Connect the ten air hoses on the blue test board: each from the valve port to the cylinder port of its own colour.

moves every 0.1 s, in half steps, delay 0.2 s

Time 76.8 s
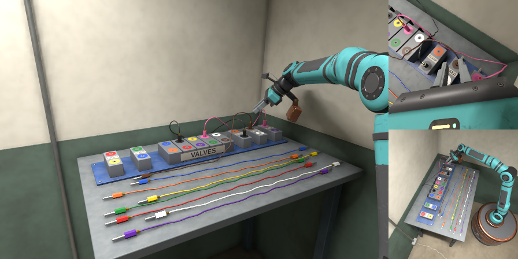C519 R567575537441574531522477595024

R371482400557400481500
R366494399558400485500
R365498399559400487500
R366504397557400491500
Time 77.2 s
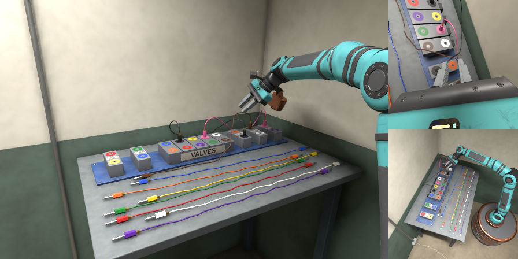C519 R548570521436574520464449578024

R366506397558400493500
R368510396559402497500
R368514396559402499500
R368520396558404503500
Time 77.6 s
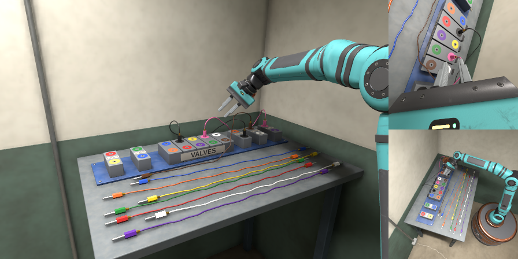C519 R525571504433574506429434523024

R368524396559404505500
R370528398558406510500
R372530398556406512500
R374536397554408514500
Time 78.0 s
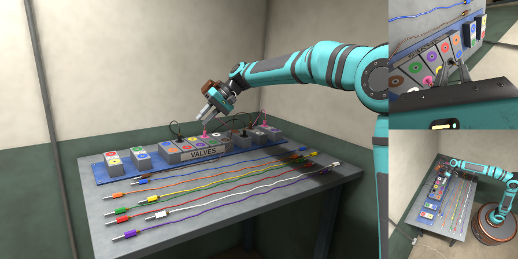C519 R502575487433574493435436458024

R376540397555408516500
R381548400554410521500
R386552405552414523500
R399558416547420526500
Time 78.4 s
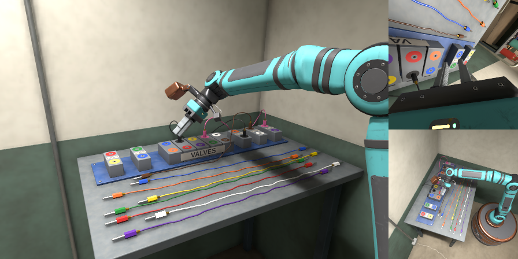C519 R481581469435573480477455414024

R414562429543426525500
R439562448536436525500
R459558464530446522500
R477550479520460518500
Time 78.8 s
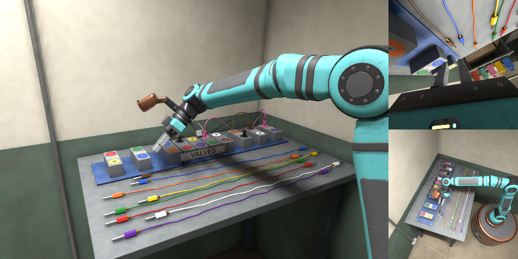C519 R464591455437571469526482405024

R487538489513472513500
R495522495508484508500
R499512496
R500504498502496502500
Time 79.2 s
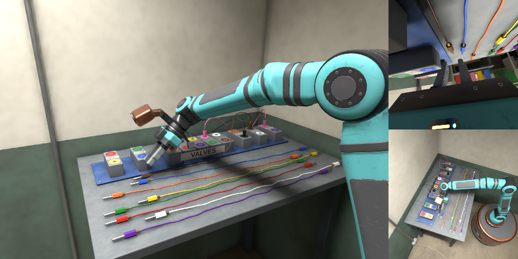C519 R459600451437569463549498413024

hold
hold
hold
hold
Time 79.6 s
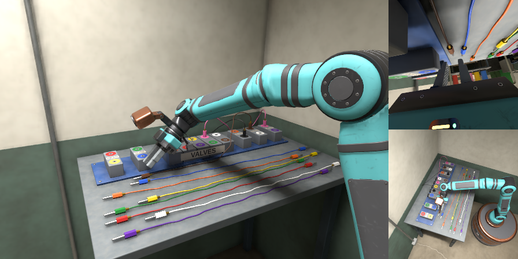C519 R459601451438569463552500414024

hold
hold
R504496499
hold
hold
R502498500
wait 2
R505504495500500500483
R508510488
R510522481
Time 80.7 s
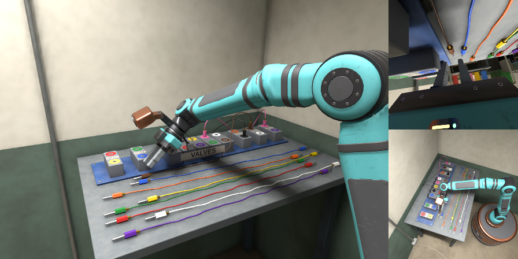C519 R459601451438569463551500414024

R511530477498500500500
R509536477
R508536482
R506530488
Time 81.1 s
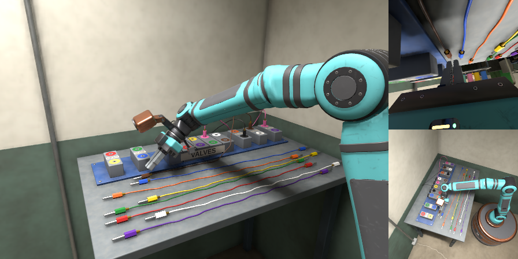C519 R460605449438568462551500414004

R505522495
R503512497
R502506498
hold
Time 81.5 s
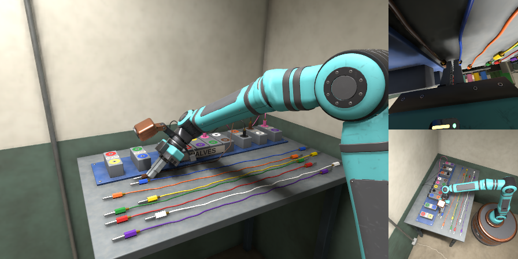C519 R461611447437568462551499414004

hold
R503498495
R506498490
R509498486
R511498483
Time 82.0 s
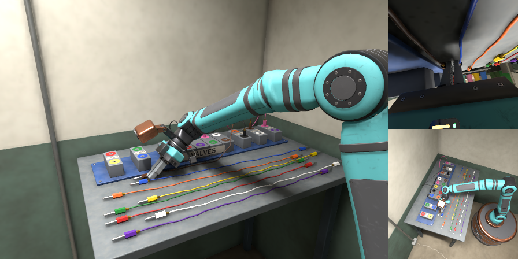C519 R461612446437568462551499414005

hold
hold
R502490498
R498480502
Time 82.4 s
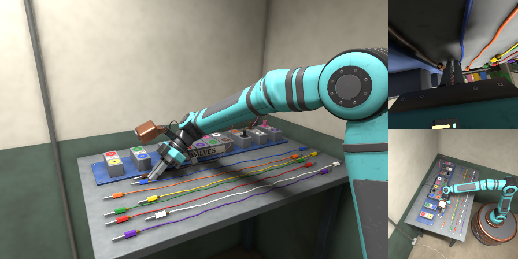C519 R462612444437568462551499414005

R496468509
R492462518500500500520
R486464528
R483468533
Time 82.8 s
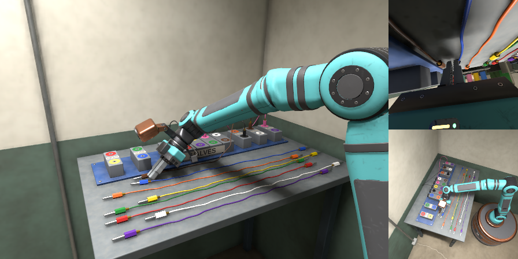C519 R462609445437568462551499414004

R486478530
R490486521
hold
R498494502
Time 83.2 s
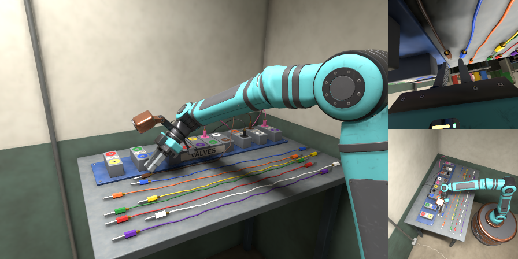C519 R459604450438568462551499414024

hold
R502496500
hold
hold
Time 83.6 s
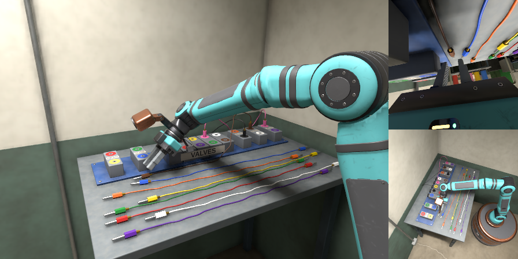C519 R459603451438568462551499414024

R503500495500502502483
R506502490500506502500
R511506483500512502500
R515510476502518500500
R517516474502520500500
